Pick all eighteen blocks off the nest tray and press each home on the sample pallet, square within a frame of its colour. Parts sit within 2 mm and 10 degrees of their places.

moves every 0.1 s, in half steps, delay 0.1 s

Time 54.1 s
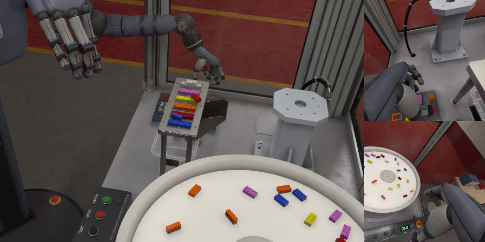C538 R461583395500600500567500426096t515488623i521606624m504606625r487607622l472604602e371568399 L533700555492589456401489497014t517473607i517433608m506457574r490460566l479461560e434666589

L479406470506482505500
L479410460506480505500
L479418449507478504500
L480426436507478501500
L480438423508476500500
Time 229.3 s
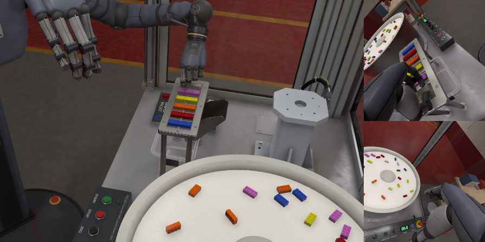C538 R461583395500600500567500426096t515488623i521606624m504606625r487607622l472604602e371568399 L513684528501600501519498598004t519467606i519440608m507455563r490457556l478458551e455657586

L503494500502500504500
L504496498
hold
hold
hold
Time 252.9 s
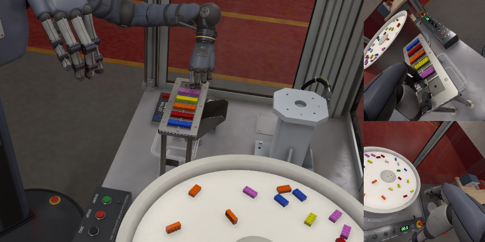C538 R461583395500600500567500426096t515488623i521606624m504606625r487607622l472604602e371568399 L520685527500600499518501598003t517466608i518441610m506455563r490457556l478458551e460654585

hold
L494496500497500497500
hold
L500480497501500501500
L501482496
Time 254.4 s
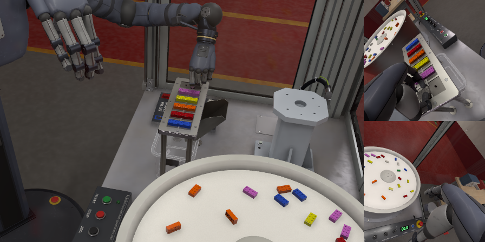C538 R461584395500600500567500426096t515488623i521606624m504606625r487607622l472604602e371568399 L520684527499600502519498598003t518466609i518441611m506455563r490457556l478458551e462653584

L499490499
hold
hold
L494498500499500499500
L492502503496500499500
L499490499501500501500
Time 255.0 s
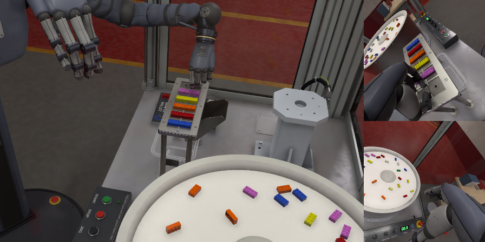C538 R461583395500600500567500426096t515488623i521606624m504606625r487607622l472604602e371568399 L520685527500600500519500598003t518466609i518441611m506455563r490457556l478458551e461654585

L503480494506500503500
L499490499500500500500
L493500502494500497500
L497490500500500500500
L501480496506500503500
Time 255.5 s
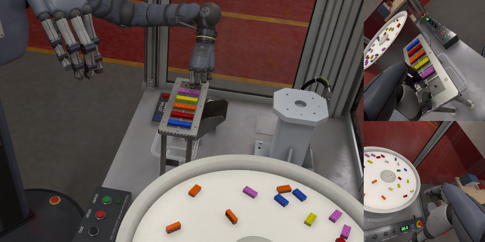C538 R461583395500600500567500426096t515488623i521606624m504606625r487607622l472604602e371568399 L520685527500600499519500598003t517466609i518441611m506455563r490457556l478458551e460654585

L499490499500500500500
L493500502496500496500
L497490500499500499500
L503480497504500501500
L499490499500500500500
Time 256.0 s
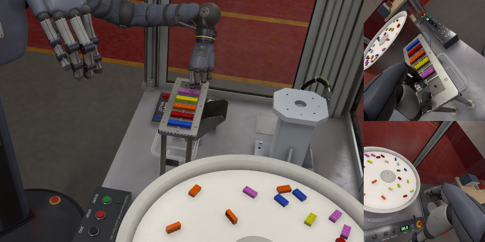C538 R461583395500600500567500426096t515488623i521606624m504606625r487607622l472604602e371568399 L520685527500600500519500598003t518466609i518441611m506455563r490457556l478458551e461654584

L493500502496498496500
L497490500499498499500
L503480497506500503500
L499490499501500501500
L493500502494500497500
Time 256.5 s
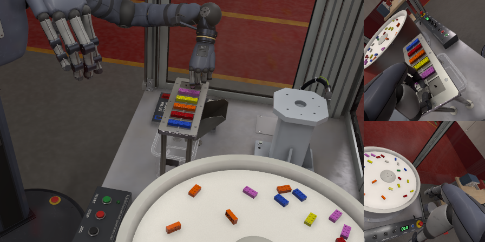C538 R461584395500600500567500426096t515488623i521606624m504606625r487607622l472604602e371568399 L520684527499600502519498598003t518466609i518441611m506455563r490457556l478458551e461653584

L497490500499500499500
L503480497504500501500
L499490499500500500500
L493500502
L497490500
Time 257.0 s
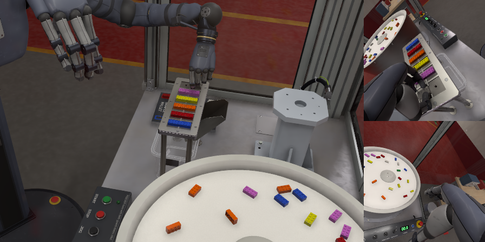C538 R461584395500600500567500426096t515488623i521606624m504606625r487607622l472604602e371568399 L520684527499600501519499598003t518466609i518441611m506455563r490457556l478458551e461654584

L503480497504500501500
L499490499500500500500
L493500502
L497490500
L503480497504500501500
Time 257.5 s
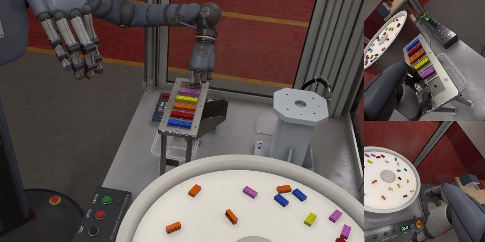C538 R461583395500600500567500426096t515488623i521606624m504606625r487607622l472604602e371568399 L520685527500600500519500598003t517466609i518441611m506455563r490457556l478458551e461654584

L499490499500500500500
L493500502494500497500
L497490500499500499500
L501480496506500503500
L499490499501500501500
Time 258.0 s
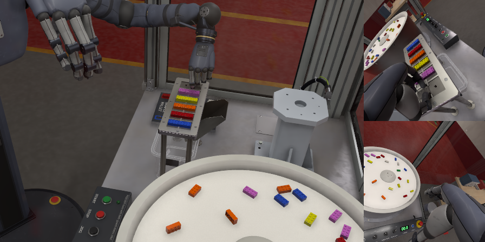C538 R461583395500600500567500426096t515488623i521606624m504606625r487607622l472604602e371568399 L520684527500600500519500598003t518466609i518441611m506455563r490457556l478458551e461654584

L493500502494498497500
L497490500499498499500
L501480496504500501500
L499490499501500499500
L493500502496500496500e488502508
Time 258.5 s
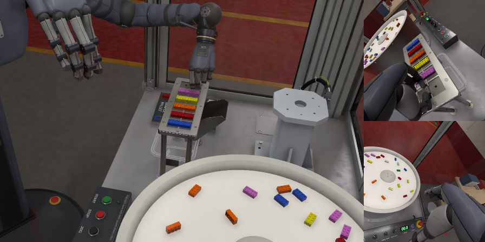C538 R461584395500600500567500426096t515488623i521606624m504606625r487607622l472604602e371568399 L520684527499600502519499598003t518466609i518441611m506455563r490457556l478458551e461653584

L497490500499500499500
L503480497504500504500
L499490499501500501500
L493500502496500496500
L497490500499500499500
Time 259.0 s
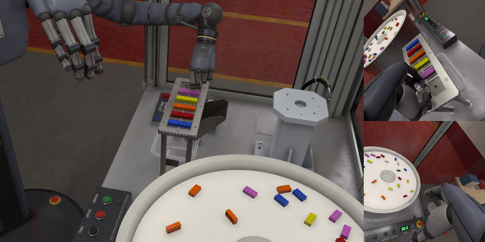C538 R461584395500600500567500426096t515488623i521606624m504606625r487607622l472604602e371568399 L520684527499600501519499598003t518466609i518441611m506455563r490457556l478458551e461652585

L503480497504500501500
L499490499500500500500
L493500502494498497500
L497490500499498499500
L501480496504500501500
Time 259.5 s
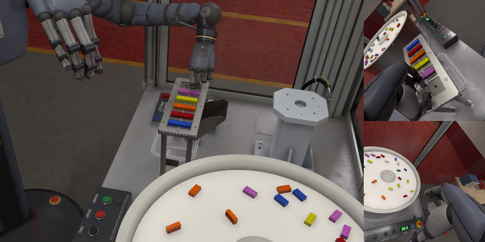C538 R461583395500600500567500426096t515488623i521606624m504606625r487607622l472604602e371568399 L520684527500600500519500598003t518466609i518441611m506455563r490457556l478458551e460653585

L499490499
L493500502496500496500
L497490500499500499500
L503480497503500503500
L499490499501500501500
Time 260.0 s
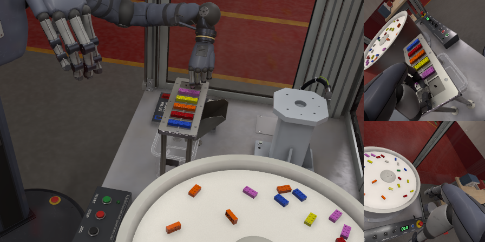C538 R461583395500600500567500426096t515488623i521606624m504606625r487607622l472604602e371568399 L520684527500600500519500598003t518466609i518441611m506455563r490457556l478458551e461653585

L493500502496500496500
L497490500499500499500
L501480496504500501500
L499490499501500501500
L493500502494500497500
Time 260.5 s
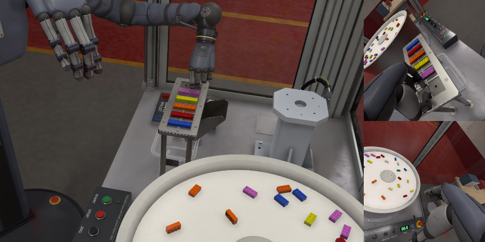C538 R461584395500600500567500426096t515488623i521606624m504606625r487607622l472604602e371568399 L520684527499600502519498598003t518466609i518441611m506455563r490457556l478458551e461653585

L497490500499498499500
L501480496504500501500
L499490499500500500500
L493500502494500497500
L497490500499500499500
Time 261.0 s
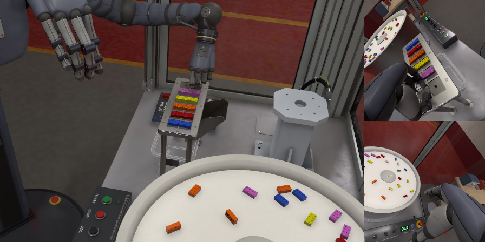C538 R461584395500600500567500426096t515488623i521606624m504606625r487607622l472604602e371568399 L520684527499600501519499598003t518466609i518441611m506455563r490457556l478458551e461653585

L501480496506500503500
L497490497501500501500
L493500502496500496500
L497490500499500499500
L501480496504500501500
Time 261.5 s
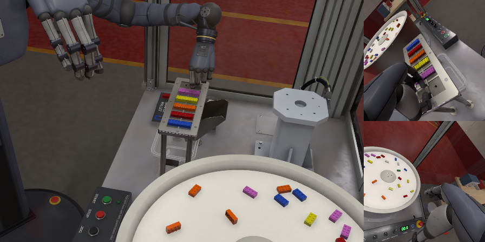C538 R461583395500600500567500426096t515488623i521606624m504606625r487607622l472604602e371568399 L520684527500600500519500598003t518466609i518441611m506455563r490457556l478458551e460653585

L499490499500500500500
L493500502494498497500
L497490500499498499500
L501480496506500503500
L497490497501500501500
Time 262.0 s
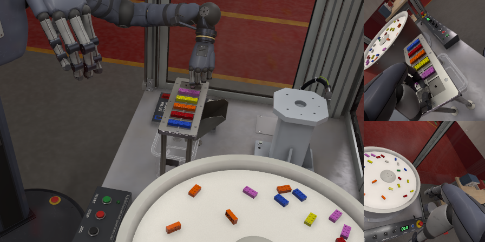C538 R461583395500600500567500426096t515488623i521606624m504606625r487607622l472604602e371568399 L520684527500600500518500598003t518466609i518441611m506455563r490457556l478458551e461653585

L493500502496500496500
L497490500499500499500
L503478497504500501500
L503482497
L499490499497500497500
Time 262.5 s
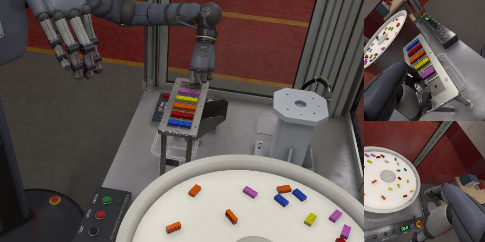C538 R461584395500600500567500426096t515488623i521606624m504606625r487607622l472604602e371568399 L520684527499600502519498598003t518466609i518441611m506455563r490457556l478458551e461653584

hold
hold
hold
L494498500499500499500
L492502503
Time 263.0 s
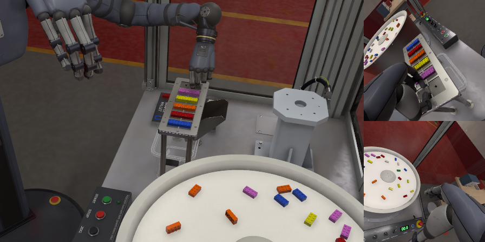C538 R461583395500600500567500426096t515488623i521606624m504606625r487607622l472604602e371568399 L520684527500600501519499598003t518466609i518441611m506455563r490457556l478458551e461653585

L497490500501500501500
L501480496504500504500
L497490497500500500500
L493500502496500496500
L497490500499500499500
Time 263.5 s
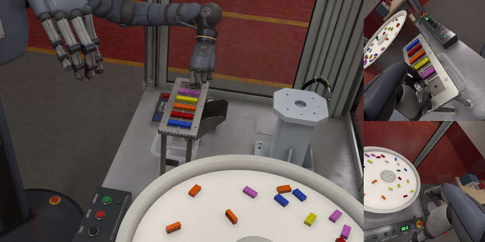C538 R461584395500600500567500426096t515488623i521606624m504606625r487607622l472604602e371568399 L520684527500600500519500598003t518466609i518441611m506455563r490457556l478458551e461653585

L501480496504500501500
L499490499501500501500
L493500502494498497500
L497490500499498499500
L501480496504500501500
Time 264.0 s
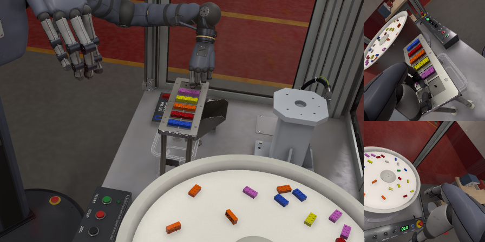C538 R461583395500600500567500426096t515488623i521606624m504606625r487607622l472604602e371568399 L520684527501600499518501598003t518466609i518441611m506455563r490457556l478458551e460654585

L499490499501500501500
L493500502494500497500
L497490500499500499500
L501480496504500501500
L497490497501500501500
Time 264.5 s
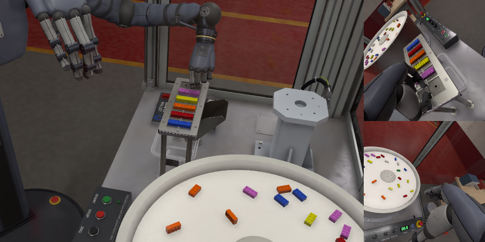C538 R461583395500600500567500426096t515488623i521606624m504606625r487607622l472604602e371568399 L520684527499600501519499598003t518466609i518441611m506455563r490457556l478458551e461653584

L493500502496500496500
L497490500499500499500
L501480496504500501500
L499490499501500501500
L493500502494500497500
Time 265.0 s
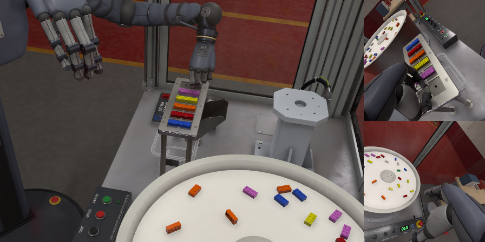C538 R461584395500600500567500426096t515488623i521606624m504606625r487607622l472604602e371568399 L520684527499600502519498598003t518466609i518441611m506455563r490457556l478458551e461653584

L497490500499500499500
L501480496504500501500
L497490497501500501500
L493500502496500496500
L497490500499500499500
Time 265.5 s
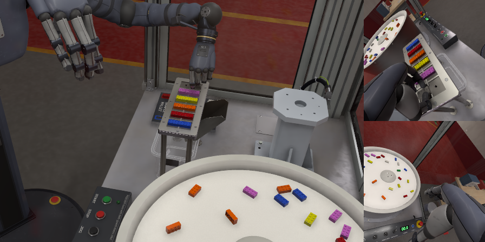C538 R461584395500600500567500426096t515488623i521606624m504606625r487607622l472604602e371568399 L520684527500600500519500598003t518466609i518441611m506455563r490457556l478458551e461653584

L501480496504500501500
L497490497501500501500
L493500502494500497500
L497490500499498499500
L501480496504500501500
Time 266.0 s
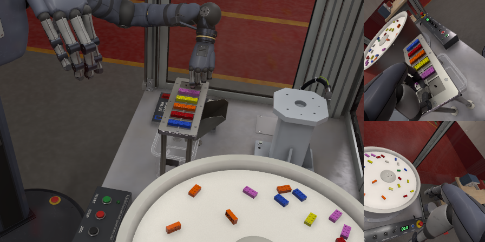C538 R461583395500600500567500426096t515488623i521606624m504606625r487607622l472604602e371568399 L520684527501600499519501598003t518466609i518441611m506455563r490457556l478458551e460654584

L497490497501500501500
L493500502494500497500
L497490500499500499500
L501480496504500501500
L497490497
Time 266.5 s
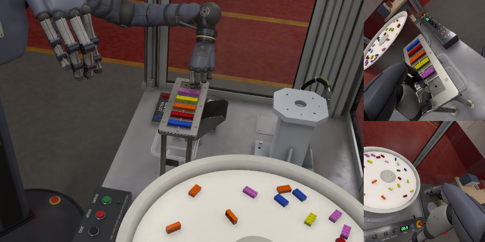C538 R461583395500600500567500426096t515488623i521606624m504606625r487607622l472604602e371568399 L520684527499600501519499598003t518466609i518441611m506455563r490457556l478458551e461654584

L493500502496500496500
L497490500499500499500
L501480496504500501500
L497490497501500501500
L493500502494500497500
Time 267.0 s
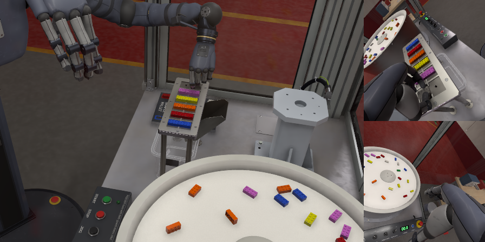C538 R461584395500600500567500426096t515488623i521606624m504606625r487607622l472604602e371568399 L520684527499600502519498598003t518466609i518441611m506455563r490457556l478458551e461653584

L497490500499500499500
L501480496504500501500
L497490497501500501500
L492500503494498497500
L497490500499498499500
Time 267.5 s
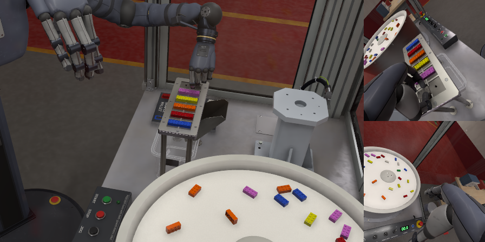C538 R461584395500600500567500426096t515488623i521606624m504606625r487607622l472604602e371568399 L520684527500600501519500598003t518466609i518441611m506455563r490457556l478458551e461653584

L501480496504500501500
L497490497
L493500502496500496500
L497490500499500499500
L501480496504500501500
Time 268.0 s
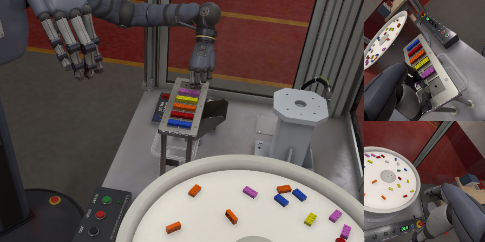C538 R461583395500600500567500426096t515488623i521606624m504606625r487607622l472604602e371568399 L520684527501600500519500598003t518466609i518441611m506455563r490457556l478458551e460654584

L499490499501500501500
L492500503494500497500
L497490500499500499500
L501480496504500501500
L497490497501500501500
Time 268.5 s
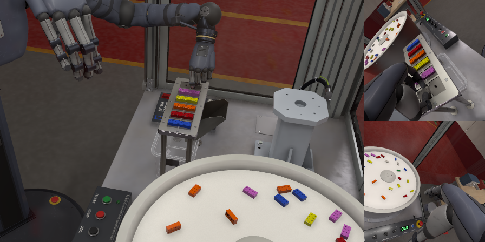C538 R461584395500600500567500426096t515488623i521606624m504606625r487607622l472604602e371568399 L520684527499600501519499598003t518466609i518441611m506455563r490457556l478458551e461654584

L493500502494500497500
L497490500499500499500
L501480496504500501500
L497490497503500500500
L492500503496500496500
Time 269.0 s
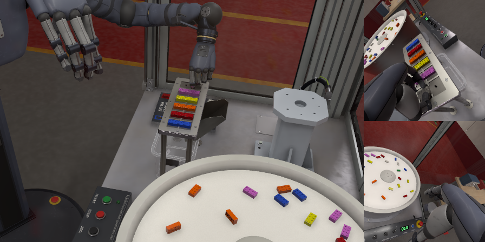C538 R461584395500600500567500426096t515488623i521606624m504606625r487607622l472604602e371568399 L520684527499600502519498598003t518466609i518441611m506455563r490457556l478458551e461653584

L497490500499500499500
L501480496503500503500
L497490497
L493500502496500496500
L497490500499500499500
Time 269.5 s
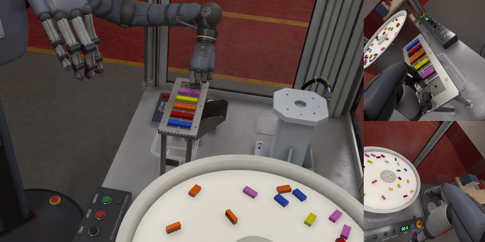C538 R461584395500600500567500426096t515488623i521606624m504606625r487607622l472604602e371568399 L520684527500600501519499598003t518466609i518441611m506455563r490457556l478458551e461653584

L501480496504500501500
L497490497501500501500
L492500503494498497500
L497490500499498499500
L501480496504500501500
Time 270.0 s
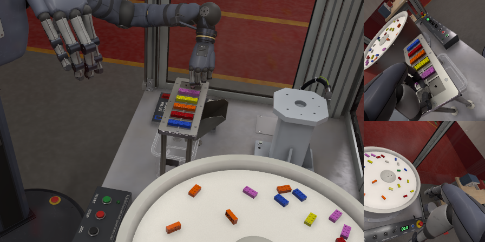C538 R461583395500600500567500426096t515488623i521606624m504606625r487607622l472604602e371568399 L520684527500600499518501598003t518466609i518441611m506455563r490457556l478458551e460654584

L497490497
L493500502494500497500
L497490500499500499500
L503478497504500501500
L501482496
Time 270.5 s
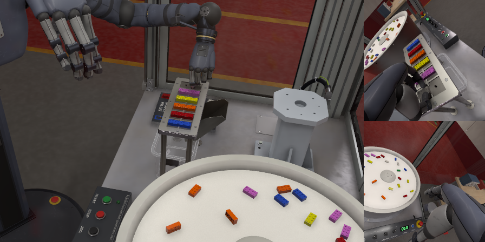C538 R461583395500600500567500426096t515488623i521606624m504606625r487607622l472604602e371568399 L520684527499600501519499598003t518466609i518441611m506455563r490457556l478458551e461654584

L499490499497500497500
hold
hold
hold
hold
L494498500499500499500
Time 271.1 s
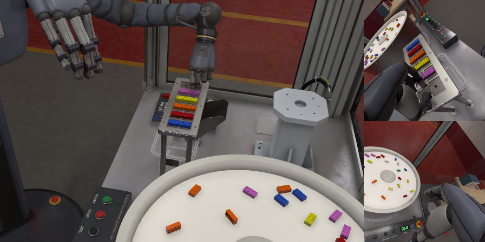C538 R461583395500600500567500426096t515488623i521606624m504606625r487607622l472604602e371568399 L520684527500600501519499598003t518466609i518441611m506455563r490457556l478458551e461654584

L492502503
L497490500501500501500
L501480496504500504500
L497490497500500500500
L493500502496498496500
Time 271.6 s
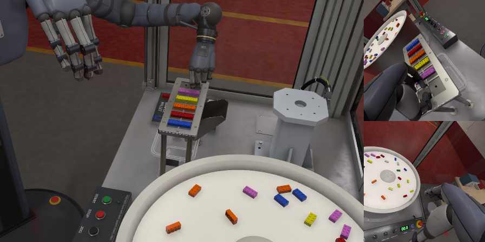C538 R461584395500600500567500426096t515488623i521606624m504606625r487607622l472604602e371568399 L520684527499600502519498598003t518466609i518441611m506455563r490457556l478458551e462653584

L497490500499498499500
L501480496504500501500
L497490497501500501500
L492500503494500497500
L497490500499500499500
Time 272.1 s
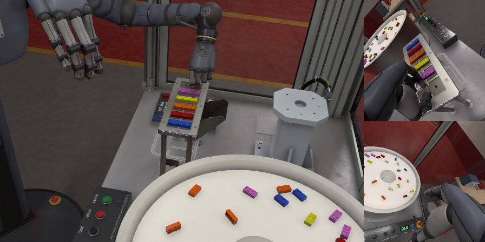C538 R461584395500600500567500426096t515488623i521606624m504606625r487607622l472604602e371568399 L520684527499600501519499598003t518466609i518441611m506455563r490457556l478458551e461653584

L501480496506500503500
L497490497501500501500
L492500503494500497500
L497490500499500499500
L501480496504500501500e516480503
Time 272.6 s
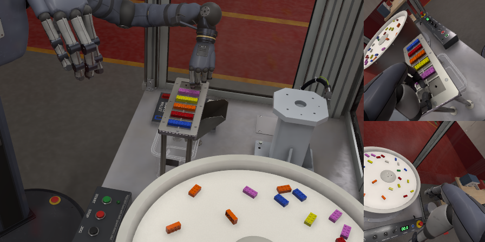C538 R461583395500600500567500426096t515488623i521606624m504606625r487607622l472604602e371568399 L520684527500600500519500598003t518466609i518441611m506455563r490457556l478458551e460654584

L497490497501500499500e505490507
L492500503496500496500e488508505
L497490500499500499500
L501480496504500504500
L497490497501500501500
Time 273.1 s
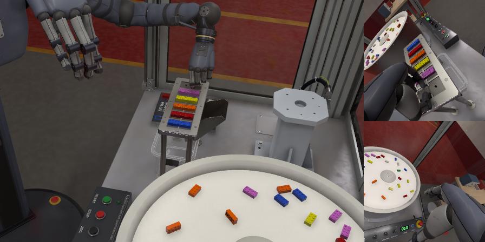C538 R461583395500600500567500426096t515488623i521606624m504606625r487607622l472604602e371568399 L520684527500600500519500598003t518466609i518441611m506455563r490457556l478458551e461653585

L492500503496500496500
L497490500499500499500
L501480496504500501500
L497490497500500500500
L492500503494500497500
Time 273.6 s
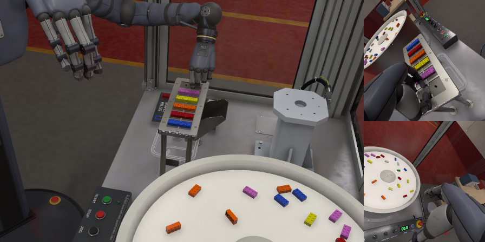C538 R461584395500600500567500426096t515488623i521606624m504606625r487607622l472604602e371568399 L520684527499600502519498598003t518466609i518441611m506455563r490457556l478458551e462653585

L497490500499500499500
L501480496506500503500
L497490497501500501500
L492500503496500496500
L497490500499498499500
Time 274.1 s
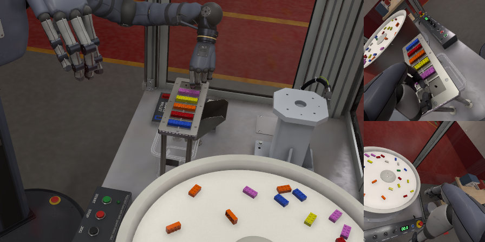C538 R461584395500600500567500426096t515488623i521606624m504606625r487607622l472604602e371568399 L520684527499600501519499598003t518466609i518441611m506455563r490457556l478458551e461653585

L501480496504500501500
L497490497500500500500
L492500503494500497500
L497490500499500499500
L501480496506500503500
